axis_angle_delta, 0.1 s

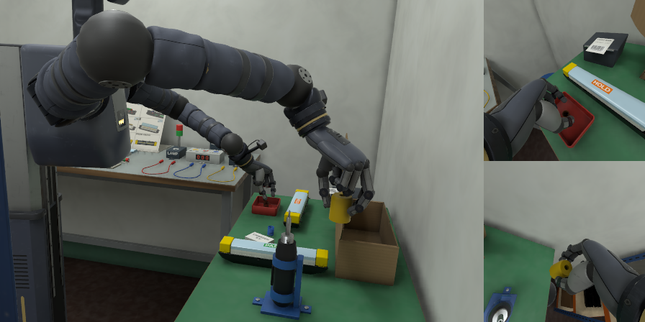R 585 -362 272, 0 0 -100, 85 -52 0, 29, tips 15 24 124, 24 68 125, 6 68 125, -10 43 56, -22 42 51. L 539 314 57, 29 -24 -93, -62 -78 0, 20, tips 15 -22 125, 15 -71 126, 7 -43 65, -10 -42 59, -22 -40 53. Base. Camera 373 -1054 516, 5 97 -24, 100 -4 5

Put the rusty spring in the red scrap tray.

right position: 0.0 0.0 0.0; gripper: 1.4; thumb: 0.3 2.4 -0.7; index: -0.2 -1.5 -0.4; middle: 0.0 -1.0 -0.3; ring: 0.0 -0.1 0.0; little: 0.1 0.0 0.0
left position: -0.5 -2.1 3.2; rotation: -0.59 -0.40 -0.70 5.0; gripper: 2.2; thumb: 0.0 0.1 0.0; index: 0.0 -0.2 0.0; middle: 0.0 0.0 0.7; ring: 0.0 0.3 0.4; little: 0.1 0.0 0.3
base: 0.0 0.0 0.0
